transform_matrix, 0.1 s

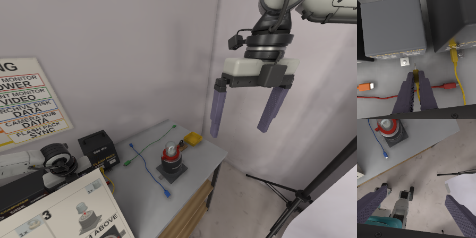R 387 -211 1210, 0 0 -100, 0 -100 0, 128. L 539 372 852, 22 16 -96, 59 -81 0, 11. Base. Camera 159 -14 1392, 85 -13 -51, -16 -99 0
right matrix: 1.000 0.000 0.000 0.387 0.000 -1.000 0.000 -0.211 0.000 0.000 -1.000 1.210; gripper: 0.128
left matrix: 0.775 0.591 0.224 0.539 0.569 -0.807 0.161 0.372 0.275 0.002 -0.961 0.852; gripper: 0.011
base: 0.000 0.000 0.000

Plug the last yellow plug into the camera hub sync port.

left matrix: 0.774 0.592 0.223 0.541 0.570 -0.806 0.162 0.374 0.275 0.002 -0.961 0.852; gripper: 0.000
